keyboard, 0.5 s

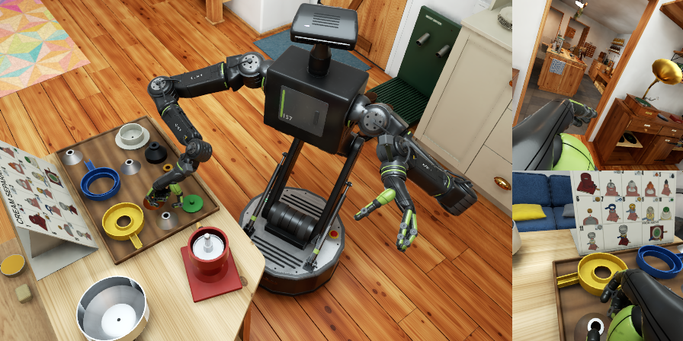R -251 1126 789, -2 87 -50, -100 0 3, 23, tips 16 20 106, 17 73 107, 7 43 74, -10 40 66, -21 39 59. L 312 823 530, -63 41 -66, -64 20 74, 96, tips 15 12 123, 21 -106 124, 4 -106 125, -13 -107 122, -28 -104 102. Base. Camera 1965, 3 76 65, 100 -3 0

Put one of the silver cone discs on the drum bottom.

R> a2 f19 w1
